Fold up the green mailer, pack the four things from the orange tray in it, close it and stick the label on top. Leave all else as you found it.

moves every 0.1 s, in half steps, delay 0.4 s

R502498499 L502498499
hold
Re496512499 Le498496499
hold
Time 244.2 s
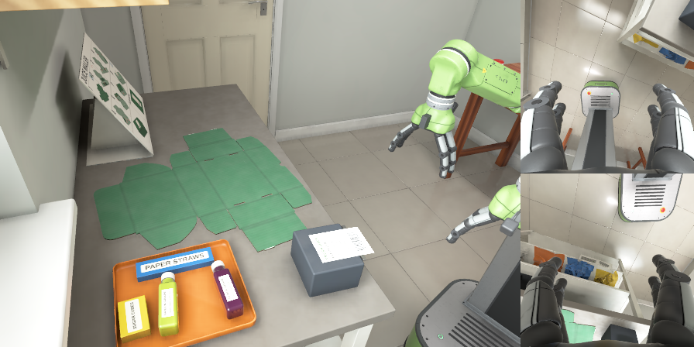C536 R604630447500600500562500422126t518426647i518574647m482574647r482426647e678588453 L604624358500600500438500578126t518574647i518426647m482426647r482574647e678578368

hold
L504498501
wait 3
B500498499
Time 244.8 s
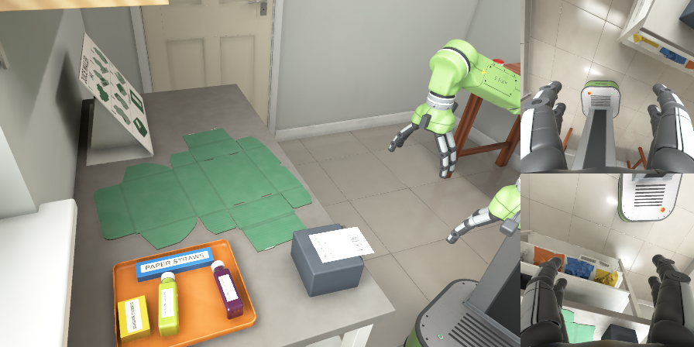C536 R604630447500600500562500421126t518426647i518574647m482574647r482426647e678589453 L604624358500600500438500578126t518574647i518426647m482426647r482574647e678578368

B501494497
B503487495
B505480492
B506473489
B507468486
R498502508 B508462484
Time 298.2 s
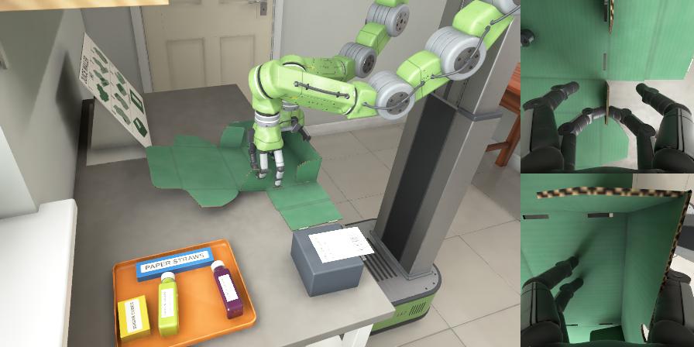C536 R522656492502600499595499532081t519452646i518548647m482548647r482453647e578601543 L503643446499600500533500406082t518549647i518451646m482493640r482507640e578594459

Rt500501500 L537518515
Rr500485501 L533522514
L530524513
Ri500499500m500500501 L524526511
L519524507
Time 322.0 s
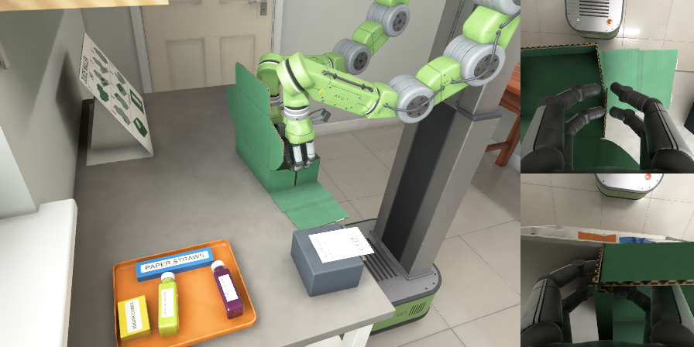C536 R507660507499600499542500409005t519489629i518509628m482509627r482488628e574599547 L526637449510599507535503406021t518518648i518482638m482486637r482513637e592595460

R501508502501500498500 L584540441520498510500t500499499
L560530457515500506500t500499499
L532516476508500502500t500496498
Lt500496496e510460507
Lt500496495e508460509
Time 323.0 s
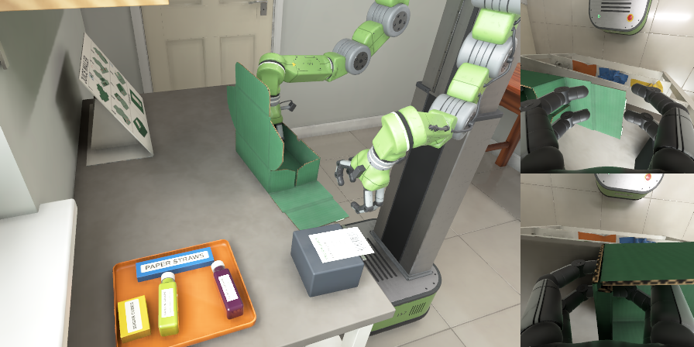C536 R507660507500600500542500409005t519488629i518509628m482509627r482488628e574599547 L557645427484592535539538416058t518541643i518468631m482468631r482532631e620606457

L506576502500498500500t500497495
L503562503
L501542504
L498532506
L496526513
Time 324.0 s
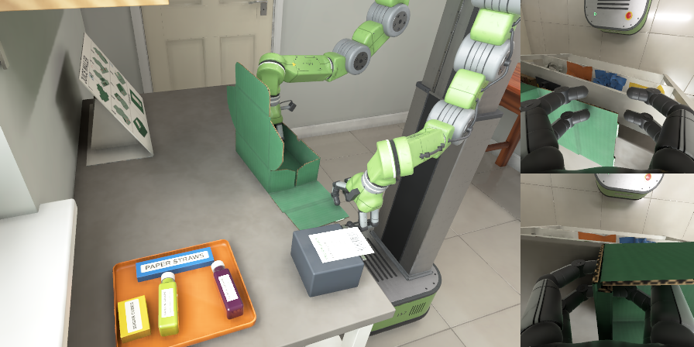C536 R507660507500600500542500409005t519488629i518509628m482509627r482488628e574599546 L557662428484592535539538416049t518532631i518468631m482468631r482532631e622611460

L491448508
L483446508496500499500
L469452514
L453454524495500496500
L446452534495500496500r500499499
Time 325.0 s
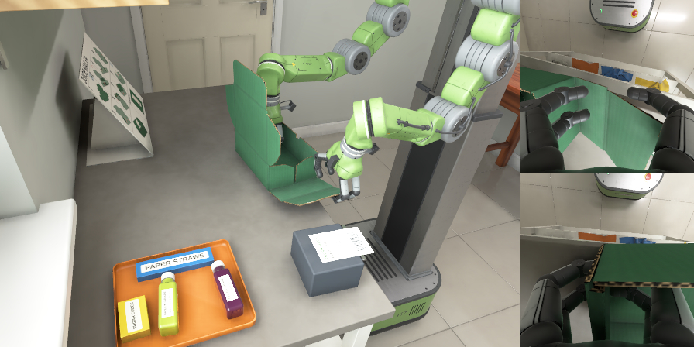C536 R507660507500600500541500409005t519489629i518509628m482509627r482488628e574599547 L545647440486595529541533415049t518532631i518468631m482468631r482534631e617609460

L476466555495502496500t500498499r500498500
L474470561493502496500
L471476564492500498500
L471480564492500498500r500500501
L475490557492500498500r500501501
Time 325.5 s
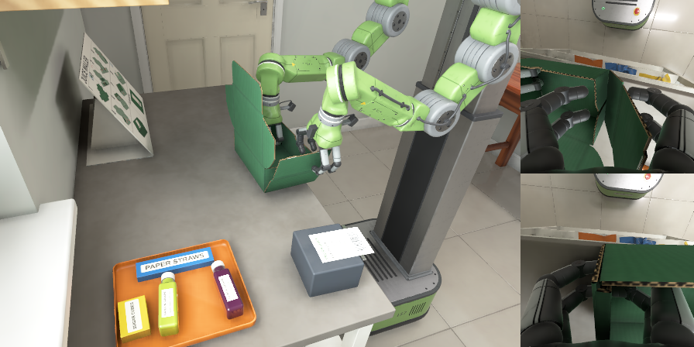C536 R507660507500600500541500409005t519489629i518510628m482508627r482487628e574599546 L535636452489597523542525413050t518533631i518468631m482468631r482531630e609604461

L480506548
L485520537t500497500
L488526526502500501500t500497500r500499499
L498514508
L509486484
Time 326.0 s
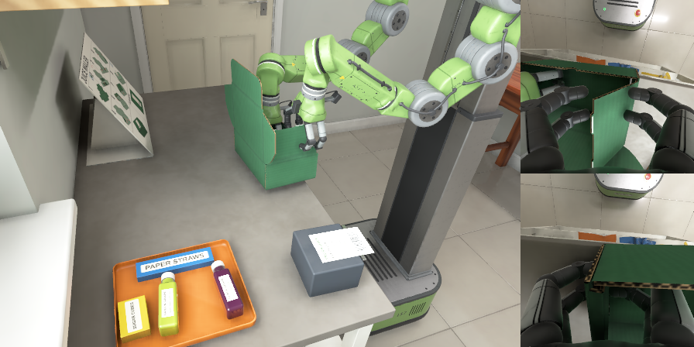C536 R507660507500600500541500409005t518488629i518509627m482508627r482487628e574600546 L527630467492598516542517411051t518534631i518468631m482468631r482532631e602600465

L519468462502500501500
L521470448504500501500t500501501
L521480442506500502500
L520484439507500504500t500501501
L524482432507500504500t500501501
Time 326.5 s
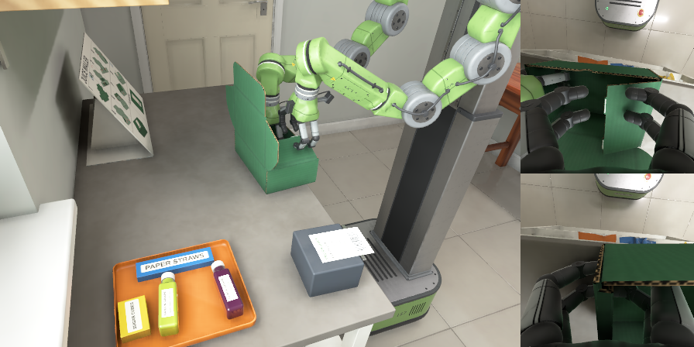C536 R507660507500600500541500409005t518488629i518509628m482509627r482487628e574600546 L525633472493599515542517411047t518530630i518468631m482468631r482532630e601602466

L535478416508500502500
L545478403508500502500
L550482398509500505500t500500499
L551494396513500506500
L548510397521500508500
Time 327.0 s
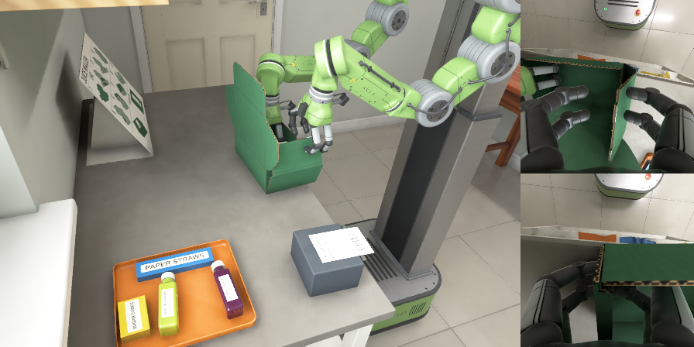C536 R507660507500600500541500409005t518488629i518509628m482509627r482487628e574600547 L531627456490597521541523412048t518532631i518468631m482468631r482532630e605598461

L539516417519500507500
L521510456509500505500
L507502490
hold
hold
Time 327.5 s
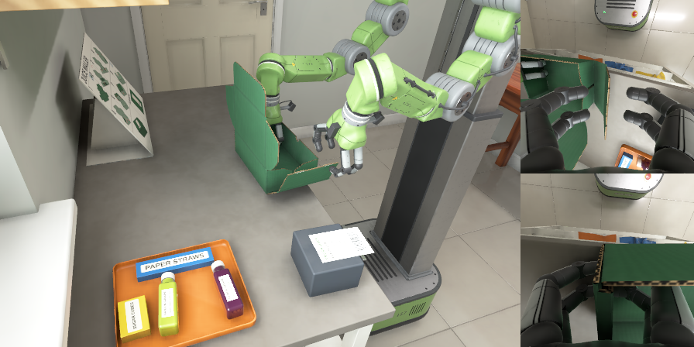C536 R507660507500600500541500409005t518488629i518509628m482509627r482487628e574600546 L543624430485593533540537416049t518532631i518468631m482468631r482532630e611591453

hold
hold
L503498503
L503496503
hold
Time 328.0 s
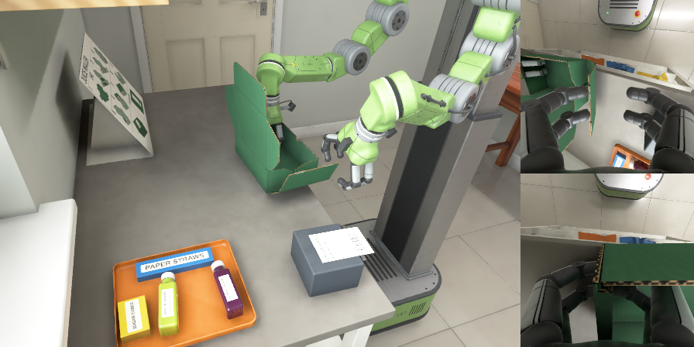C536 R507660507500600500541500409005t518488629i518509628m482509627r482487628e574600546 L546626425483591537539541417049t518532631i518468631m482468631r482532630e611590451

hold
L502536478505502504500e498506487
L502574459509504505500
L501596467507502504500
L499592489
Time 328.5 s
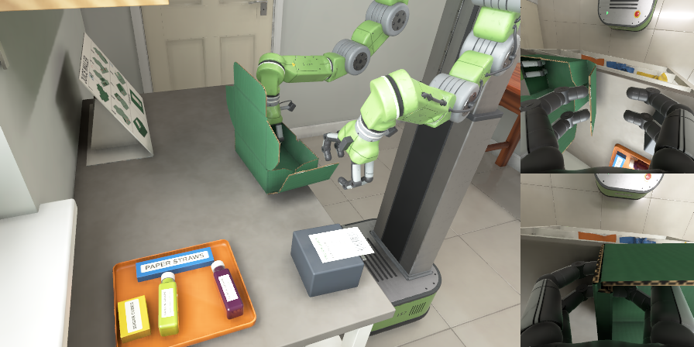C536 R507660507500600500541500409005t518488629i518509628m482509627r482487628e574600546 L546625425483591537539541417049t518532631i518468631m482468631r482532630e612590451

L497568512
L492534527
L484500541
L479476552500500500500
L473468563
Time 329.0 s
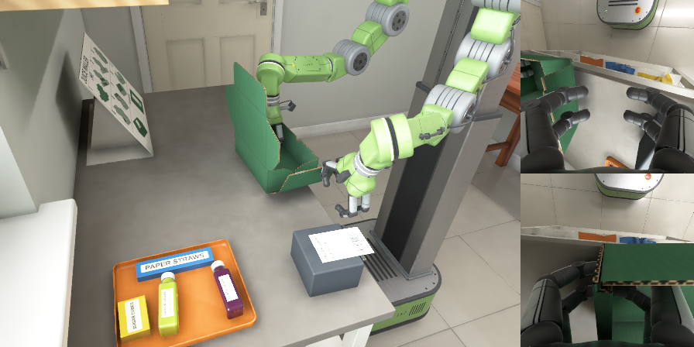C536 R507660507500600500541500409005t518488629i518509628m482509627r482487628e574600547 L546643419482589542536546419049t518532631i518468631m482468631r482532630e611596448

L472470569
L474478567
L474484559i500500499
L478492554
L479496550
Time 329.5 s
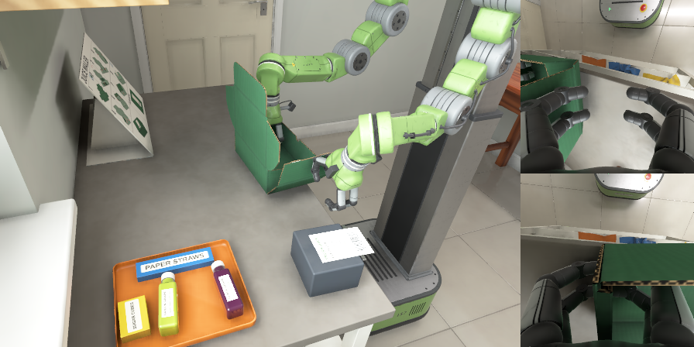C536 R507660507500600500541500409005t518488629i518509628m482509627r482487628e574600546 L541643430482589541536545418049t518532631i518468631m482468631r482532630e611599452

L484500541
L486502533
L490508528
L491514522
L494510513
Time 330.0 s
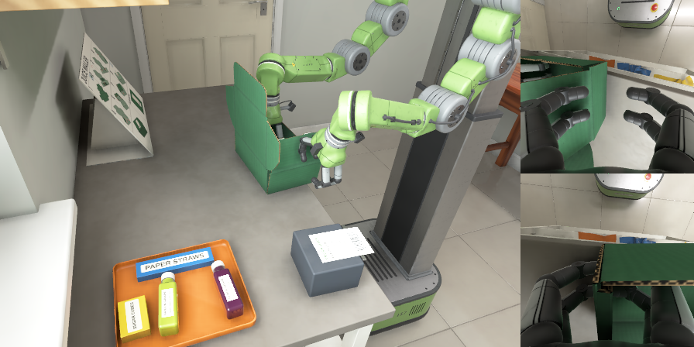C536 R507660507500600500541500409005t518488629i518509628m482509627r482487628e574600546 L534640446482589541536545419048t518532631i518468630m482468631r482532630e611600457

Li500499501
hold
Li500498502m500498502
L501504502m500497502
L499508504
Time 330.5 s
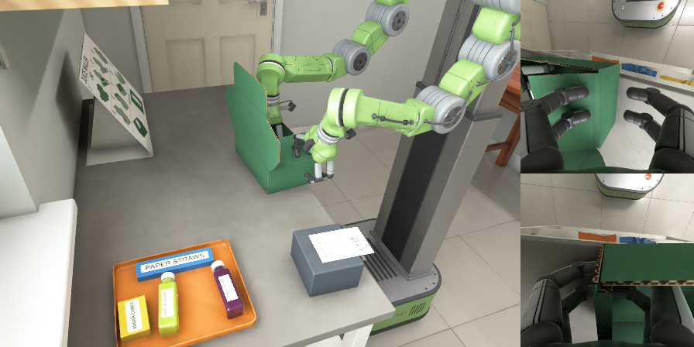C536 R507660507499600500542500409005t518488629i518509628m482509627r482487628e574600546 L532642452482589542536546419047t518532631i518469629m482469630r482532630e611602458

L498514506i500498502
L498518506m500496502
Rt500509494i499487493m499488494r499516492 L499520502i500498502
L502518501i500498502
L502516501
L500512508
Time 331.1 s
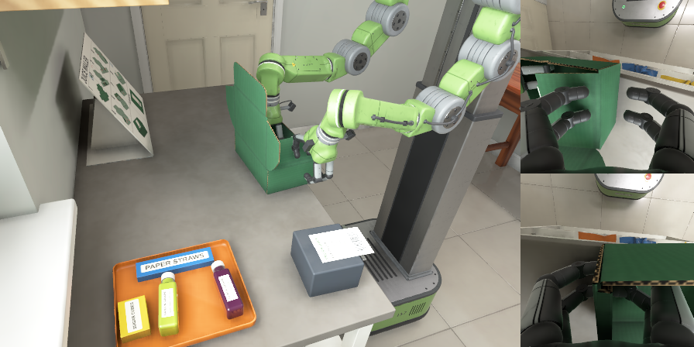C536 R507660507499600500541500409005t518488629i518509628m482509627r482487628e574600546 L531642452481589542536546419048t518532631i518469630m482469630r482532630e611602459

L496510513
L494508519m500501500
L494508521i500501501
L493512523496500499500i500502501m500502500
L491516522494500498500i500502500
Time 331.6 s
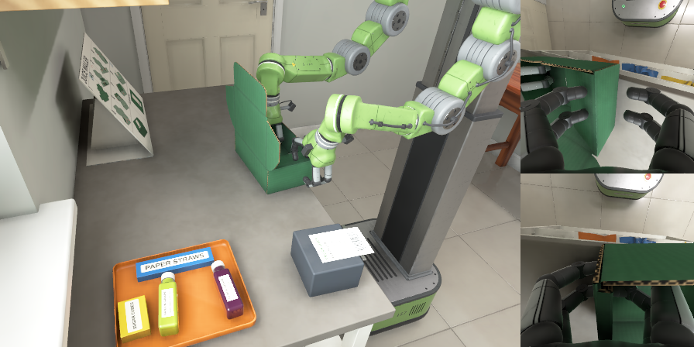C536 R507660507499600500541500409005t518488629i518509628m482509627r482488628e574600546 L531645453482589542536546419050t518532631i518466631m482465632r482532630e611603459

L493518519487500496500i500502500m500503499
L496520515478500491500i500502499
Ri499487492m499488494r499516491 L497522510470500487500i500502499
L498522506465500484500i500502499m500502500
L500520506465500484500i500502500
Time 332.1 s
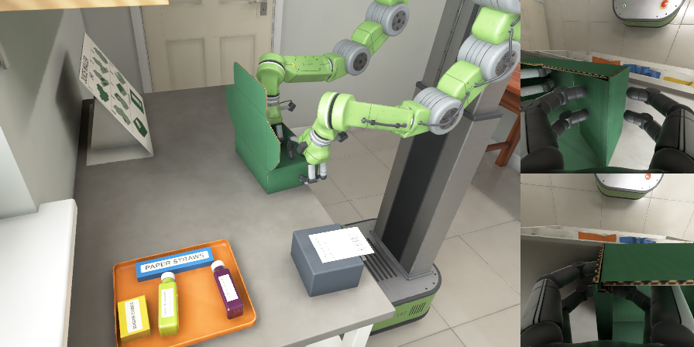C536 R507660507499600500541500409005t518488629i518509628m482509627r482488628e574600546 L529648458482590540536544418050t518532631i518466632m482466632r482532630e611603460

L501516504467500486500
L499510502478500491500
L499504502i500501500r500500501
hold
Ri499487492m499488494r499516491
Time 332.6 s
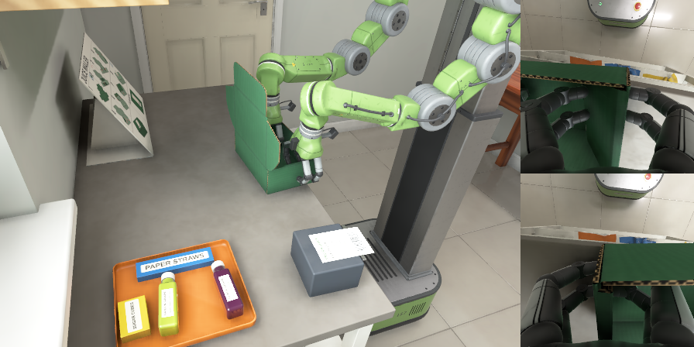C536 R507660507499600500541500409005t518488629i518509628m482509627r482488628e574600546 L528653460493598516540518410048t518532631i518468631m482468630r482532630e607602464

Rt501509494i499487492m499488494r499516491e498512499 Lt500497500i500506498m500505499r500494499e498514499
Ri499487492m499488494r499516491 L502508501492500498500t500489498i500516494m500516494r500483494
Ri499487492m499488494r499516491 L502514501487500494500t500483494i500526488m500525488r500474487
Ri499487492m499488494r499516491 L499510502491500495500t500482493i500525488m500525487r500473486
Ri499487493m499488494r499516491 Lt500482492i500519493m500519493r500473487
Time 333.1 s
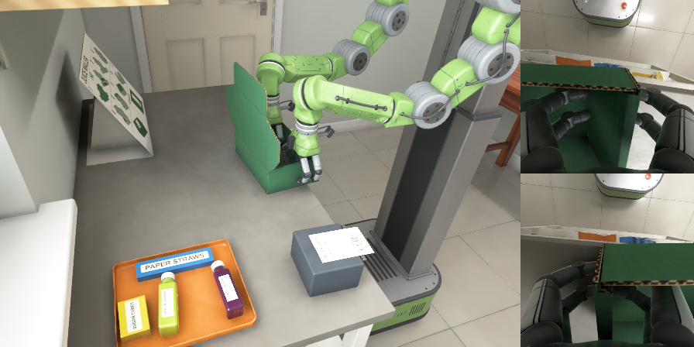C536 R507660507499600500541500409005t518488629i518509628m482509627r482488628e574600546 L528655460497600506540507409048t518532631i518469631m482469631r482533631e606602465

Ri499488493m499488494r499517491 L498502508t500483493i500513497m500512497
Ri499488493m499488494r499517491 L500502506t500485494i500512495m500512496r500477489
Rt499510494i500488492m500488492r500518490 L500500506t500484494i500512496m500512496r500477489
L500500506m500511496r500477489
L501500504t500485494i500512495m500512495r500477488
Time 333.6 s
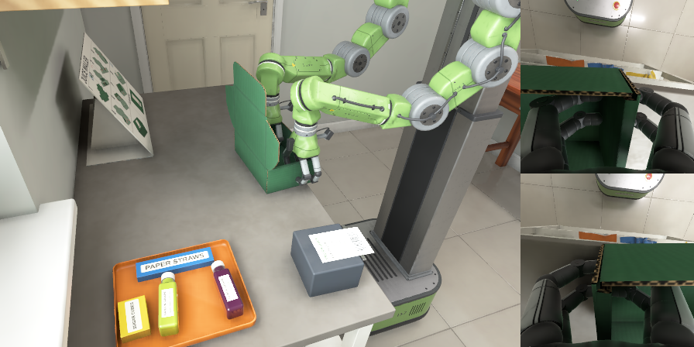C536 R507660508499600500541500409005t519488628i518509628m482508627r482487628e574601547 L529657458500600500541500409019t518523628i518488623m482488623r482522627e605603466

L501502502i500513493m500513493r500477487
L502504501t500486492i500514492m500514492r500477486
L502504499
L503504497
L504504495i500515490m500515490
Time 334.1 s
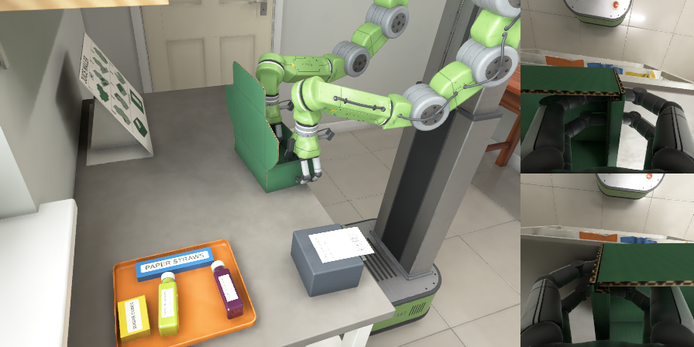C536 R507660508499600500541500409005t519487629i518508628m482508627r482486629e574601547 L529656457500600500541500409006t519515628i518494624m482494624r482515628e605603465

L506504493
L507506492
L505506491
L504508493
L504508493
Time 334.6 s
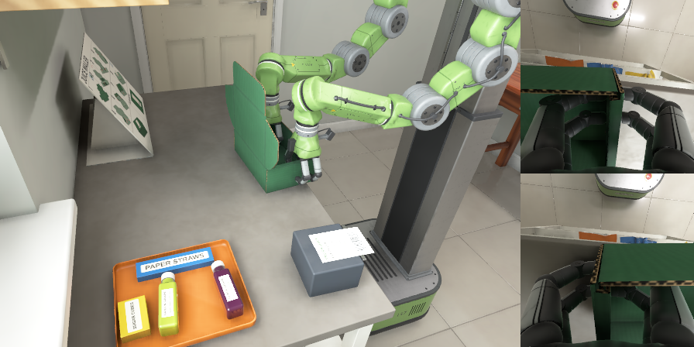C536 R507660508499600500541500409005t519488629i518508628m482508627r482487629e574601547 L529656457500600500540500408006t519514629i518493625m482493625r482514629e605604465

hold
hold
L504512495t499491495i500512493m500512493r500483490
L504518495t499494497i500507496m500507496r500488493
L504522495t500497498i500505498m500505498r500491495
L504524495i500502501m500502501r500493497
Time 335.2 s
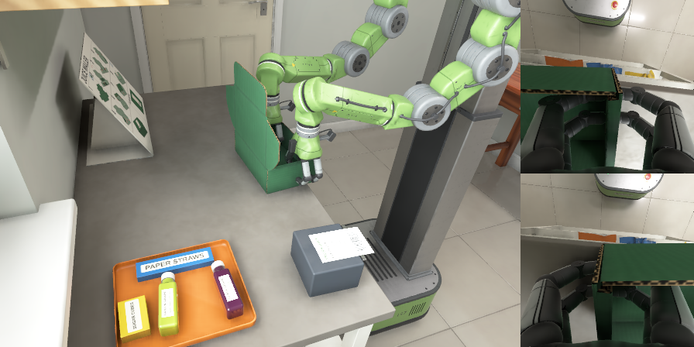C536 R507660508500600499541500409005t519488628i518509628m482508627r482487629e574601546 L530656456500600500540500408006t519514628i518492625m482492625r482514629e606604465

L504524495t500499500i500500502m500501502r500495499
L505520497t500500501m500500501r500497500
Lt500501501r500499501
Lt500502501i500501500r500501501
hold
Li500499501m500499501
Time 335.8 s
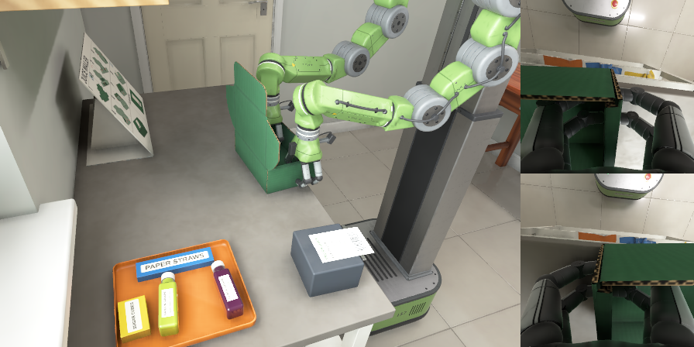C536 R507660508500600500541500409005t519488628i518509628m482508627r482487628e574601546 L530659455500600500541500409006t519513627i518490626m482490626r482512627e606604465

hold
Lt500497500i500502501m500502501r500496500
hold
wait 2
R502500501500500500500t500509495i499487491m499487492r499517491 Lt500499500
hold
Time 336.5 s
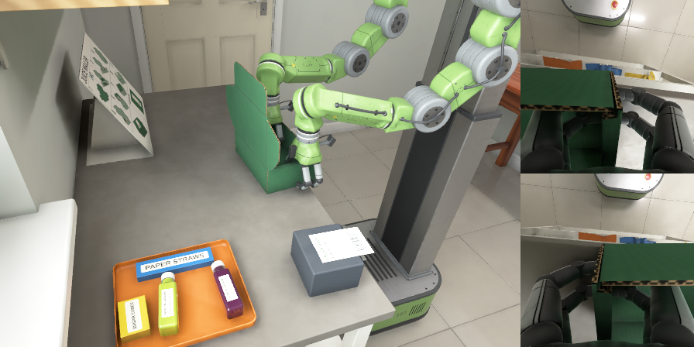C536 R507660508500600500541500409005t519488628i518509628m482508627r482487628e574601546 L530660455500600500541500409010t518514628i518489628m482489628r482512628e606605465

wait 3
R500506500 L502502499
R502510501501498498500 L501504498500502500500
L501506498
hold
hold
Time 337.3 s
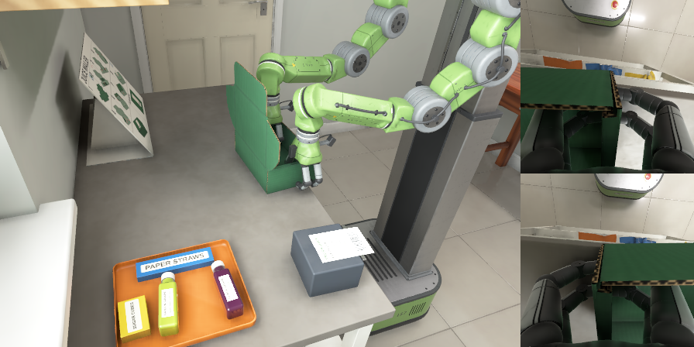C536 R507660508499600500541500409005t519488629i518509628m482508627r482487629e574601547 L530660455500600500541500409007t518512629i518490629m482489628r482511629e606605465

hold
R502506501t500507496i499488492m499488493r499515492 L502502501t500497499i500506498m500506498r500494498
R502502501i499489493m499490494r499514493 L502500501t500494497i500511495m500511495r500490495
R502500501t500506496i499490493m499490494r499513493 L502498501t500494496i500511494m500511494r500489494
R500496500t500506497i499490494m499490495r499512494 L502496501i500511494
R500494500t500505497i499490494m499491495r499512494 L500492500
R499492502i499491494m499491495r499511494 L496488501t500494497
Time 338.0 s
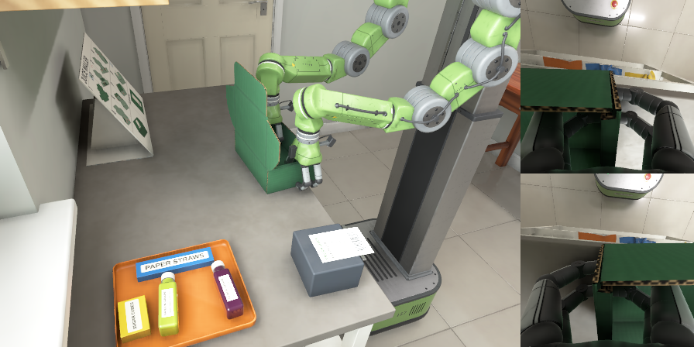C536 R507660507500600499541500409005t519488628i518509628m482509627r482487629e574601546 L530660455500600500540500408006t518512629i518490629m482490628r482511629e606605465

R491490504500500500500i499491494m499491495r499511494 L483488501500502500500
R479492507500502500500i499491494m499491495r499511494 L465490505500506500500
R466494509500506500500i499491494m499491495r499511494 L448494506500508500500
R455496512500508500500i499491494m499492495r498511494 L438496507500508500500
R451498511500508500500i499491494m499492495r498512494 L435498508499508502500
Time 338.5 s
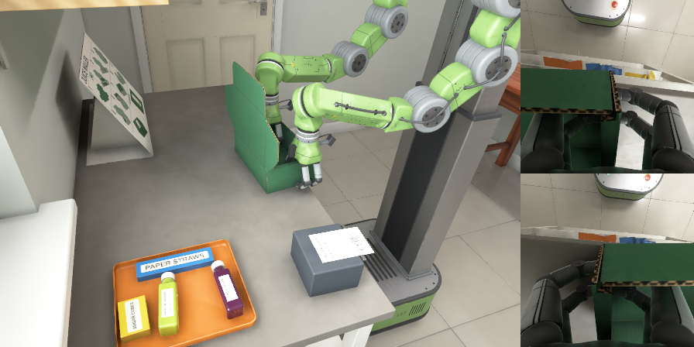C536 R507659507500600500541500409005t519488628i518509628m482509628r482487629e574601546 L530659455500600500540500408005t518511628i518490629m482490628r482511629e606604465

R453500511500506500500i498491494m498492495r498511494 L437498509499508502500
R462502510499504502500i498491494m498492495r498511494 L452502507499506502500
R473504507499504502500t500504498i498491494m498492495r498511494 L467506505499504502500
R488508505i498491495m498492495r498511494 L486508504
R498506501i498491495m498492495r498511494 L498506501
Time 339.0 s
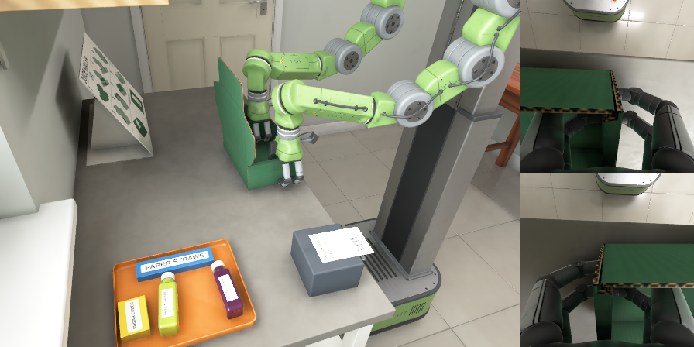C536 R497658510501600500536500407005t519488628i518509628m482508628r482487629e566598545 L516658456501600500534500406005t518511629i518491629m482490628r482511629e592600464

Ri498491494m498492495r498511494
Ri498491494m498492495r498511494
Ri498491494m498492495r498511494
Ri498492494m498492495r498511494
Rt500503498i499493496m499494497r499508496 Lt500496497i500508495m500508496r500491495
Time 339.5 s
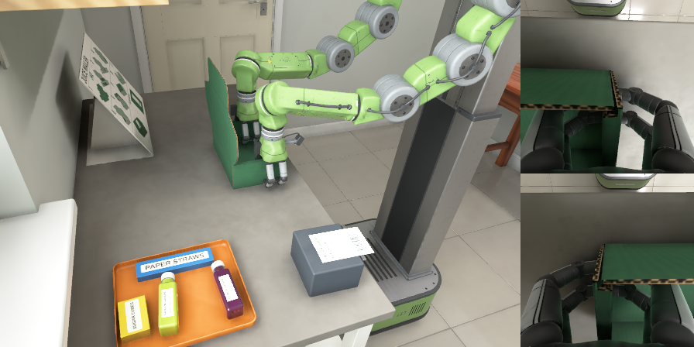C536 R490660512500600499533499405005t519488629i518509628m482508627r482487629e561596544 L508660457501600500531500405005t518511629i518491629m482490628r482511629e585597464

Rt500501499i500498499m500498499r500503499 Lt500498499i500503499m500503499r500497499
Rt500499500i500501500m500501500r500499500 Lt500501500i500499500m500499500r500501500
Rt500499500 Lt500501500
Rt500498500i500502500m500502500r500498500 L500502500t500502500i500498500m500498500r500502500
Rt500497500i500503500m500503500r500498500 Lt500503500i500498500m500498500r500502500
Rt500494501i500508501m500507501r500494501 Lt500506500i500493500m500494500r500506500
Rt500494501i500508502m500509502r500492501 Lt500507501i500491501m500492501r500508501
R502498501i500507502m500508502r500494501 Lm500492501r500506501
Rt500498501i500504502m500505502r500498501 Lm500495502
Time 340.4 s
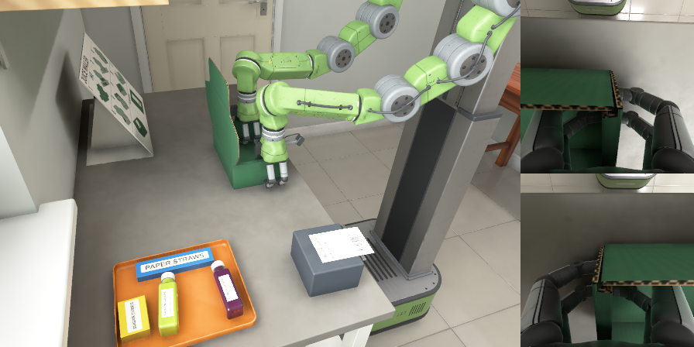C536 R490660512500600500533500406008t519486629i518510628m482510627r482486629e561596544 L508660457500600500531500405008t518513629i518489629m482489629r482513629e585597464

Ri500503501m500503502 Li500498501
hold
Lm500499500
R502496501 L502496499
R502490501m500501500 L502490499
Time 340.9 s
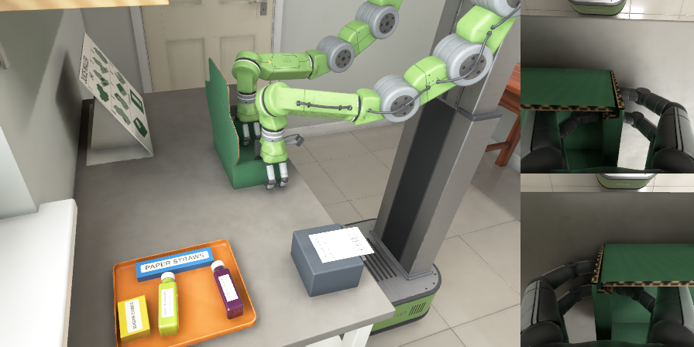C536 R490660511500600500533500406024t519480630i518519630m482519629r482478630e561597544 L508660457500600500531500405025t518520630i518480630m482480630r482520630e585597464

R502472501 L502472501
R502450501 L504450501
R502430501 L504430501
R502420501 L502420501
R502416501 L502416501
R502420501 L502420501
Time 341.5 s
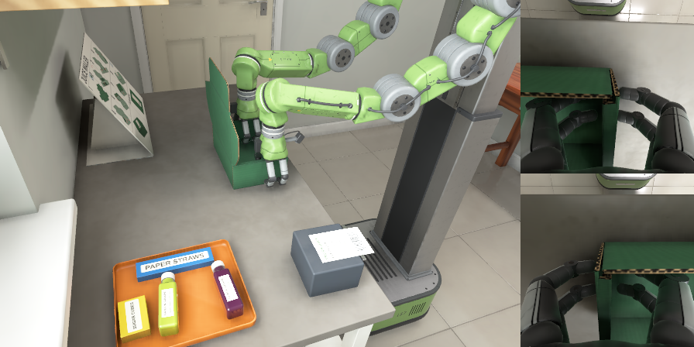C536 R490657511500600499533499406026t519479630i518521630m482521631r482479630e561596544 L508657457500600500531500405026t518521630i518479631m482479630r482520630e585597464

R502434501 L502434501
R502452501 L502452501
R502476501 L502476501
hold
hold
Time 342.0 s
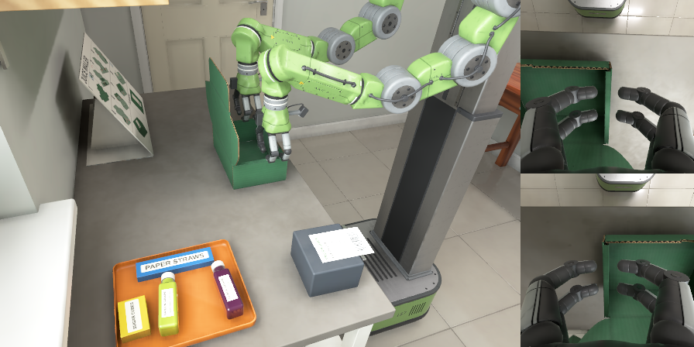C536 R490636512500600499533499406026t519479630i518521630m482521631r482479630e560590543 L508636457499600500531500405026t518521630i518479631m482479630r482520630e584591464

hold
hold
hold
R504496501 L504498499
hold
hold
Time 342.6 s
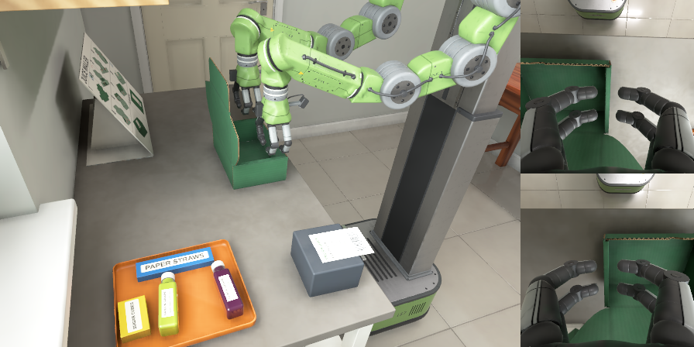C536 R490632512500600500533500406026t519479630i518521630m482521631r482479630e559587543 L508632457500600500531500405026t518521630i518479631m482479630r482520630e583588464

hold
Rt500498502i500502502m500502502r500498502
Rt500487510i500513511m500513511r500487511
Rt500470516i500532517m500532517r500467517
Rt500458515i500541515m500541515r500458515
Rt500462507i500537507m500537507r500463507
Rt500475501i500525500m500525500r500475500
Rt500488498i500513498m500513498
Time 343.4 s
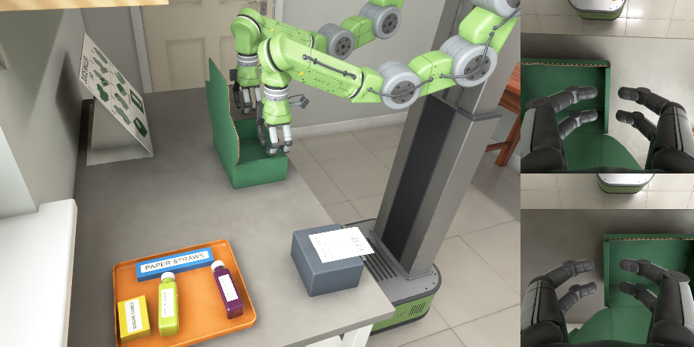C536 R490632512500600500533500406039t519473637i518527637m482528637r482473637e559587543 L508632457500600500531500405026t518521630i518479631m482479630r482520630e583588464

hold
hold
Lt500502503i500498503m500498503r500503503
Lt500512510i500487511m500487511r500514511
Lt500532517i500468517m500468517r500533517
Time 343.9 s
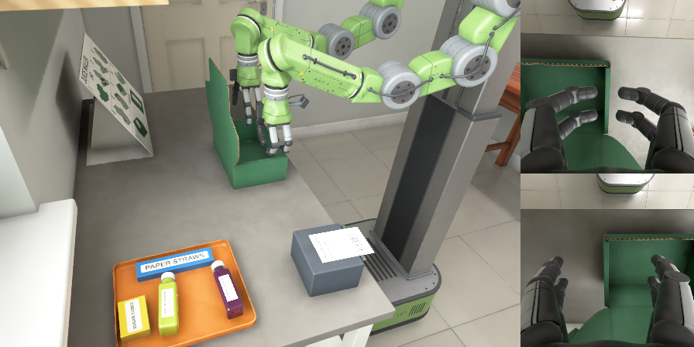C536 R490632512500600500533500406126t519427647i518573647m482573647r482427647e559587543 L508632457500600500531500405026t518521630i518479631m482479630r482520630e583588464

Lt500543514i500459514m500459514r500541514
Lt500536507i500463507m500464507r500537507
Lt500524499i500474499m500475499r500524500
Lt500512498m500487498r500513498
Lr500506499
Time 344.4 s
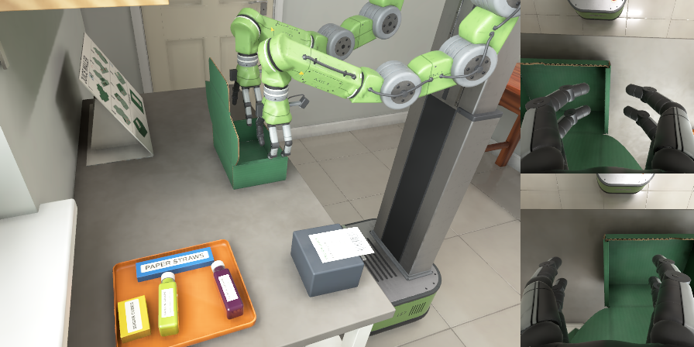C536 R490632512500600500533500406126t519426646i518574647m482574647r482426647e559587543 L508632457500600500531500405065t519541645i518460645m482459645r482541644e583588464

hold
Rt500502500i500499500m500499500r500501500 L504498499t500498500i500501500m500501500r500499500
R510496515t500507500i500494500m500493500r500506500 L515498485500486500500t500488500i500507500m500507500r500492500
R519492537t500512500i500488500m500488500r500512500 L530498467500466500500t500487500i500512500m500512500r500488500
R533486566t500511500i500489500 L553496440500438500500t500489500i500512500m500512500r500489500
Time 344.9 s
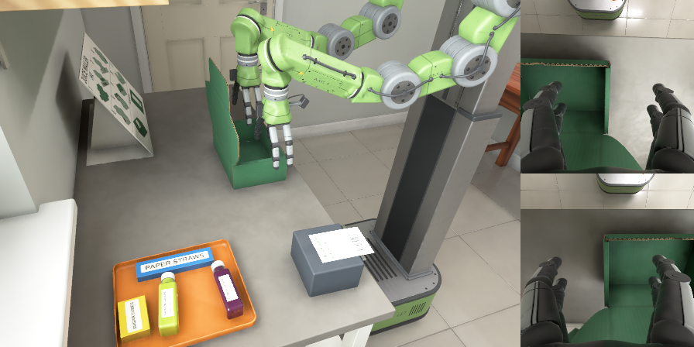C536 R490632512500600500533500406126t519426646i518574647m482574647r482426647e559587543 L508632457500600500531500405126t519574646i518427647m482426647r482574647e583588464

R544480592t500509500i500490499m500490499r500510499 L573496419500414500500t500493500i500511500m500511500r500489500
R550478606t500506500i500490499m500490499r500510499 L586496406500400500500t500495500i500511500m500511500r500489500
R551478611502500499500t500504500i500489500m500489500r500510500 L586496404500398500500t500495500i500511500m500512500r500489500
R549480610t500505500i500488500m500488500r500511500 L585498402498398499500t500495500i500511500m500511500r500489500
R547480610t500506500i500487500m500488500r500512500 L585500402499396498500t500494500i500511500m500512500r500489500
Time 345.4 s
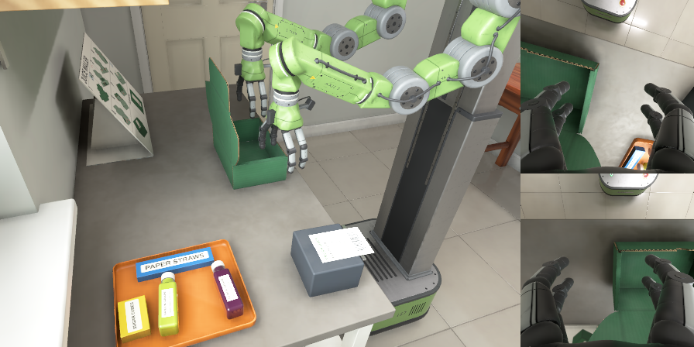C536 R495630521500600499533499406108t519439647i518562647m482562647r482438647e563588547 L516632448500600500560500420106t519560647i518439647m482439647r482562647e588590462

R542482593t500508500i500488500m500488500r500511500 L583498401501396498500t500493500i500512500m500512500r500489500
R532486570t500508500i500488500m500488500r500512500 L582498403501398498500t500492500i500512500m500511500r500489500
R519492541t500508500i500488500m500488500r500512500e518480509 L585498402501398498500t500491500i500505500m500505500r500495500
R508498517t500508500i500488500m500488500r500512500 L586498404499398498500t500491500i500504500m500504500r500495500
R503500503t500509500i500488500m500488500r500512500 L574498417499412498500t500491500i500502500
